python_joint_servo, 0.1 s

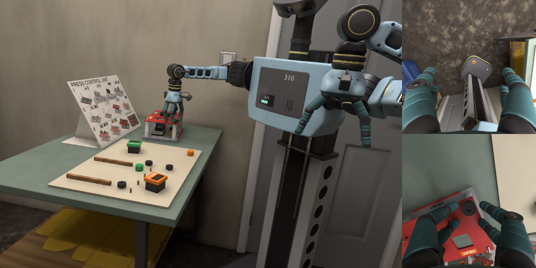R joints 96 135 -98 126 -96 90 144, 195 -524 912, -1 0 -100, 89 46 -1, 35, tips 19 -25 131, 19 26 131, -19 25 131, -19 -26 131. L joints 128 85 -94 133 -64 111 -9, 301 300 1092, 0 0 -100, 48 -88 0, 112, tips 19 66 131, 19 -66 131, -19 -66 131, -19 66 131. Torso joints 671. Base. Camera 894 606 1237, -59 -76 -28, -80 59 9
right.servo_j([1.675, 2.348, -1.705, 2.197, -1.668, 1.570, 2.519])
right.gripper.move(0.035)
right.move_thumb(0.019, -0.025, 0.131)
right.move_index(0.019, 0.026, 0.131)
right.move_middle(-0.019, 0.025, 0.131)
right.move_ring(-0.019, -0.026, 0.131)
left.servo_j([2.228, 1.489, -1.643, 2.322, -1.110, 1.945, -0.154])
left.gripper.move(0.112)
left.move_thumb(0.019, 0.066, 0.131)
left.move_index(0.019, -0.066, 0.131)
left.move_middle(-0.019, -0.066, 0.131)
left.move_ring(-0.019, 0.066, 0.131)
torso.move(0.671)
base.move(0.000, 0.000, 0.000)

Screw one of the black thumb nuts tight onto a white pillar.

right.servo_j([1.662, 2.322, -1.700, 2.173, -1.662, 1.559, 2.364])
right.gripper.move(0.034)
right.move_index(0.019, 0.025, 0.131)
right.move_ring(-0.019, -0.025, 0.131)
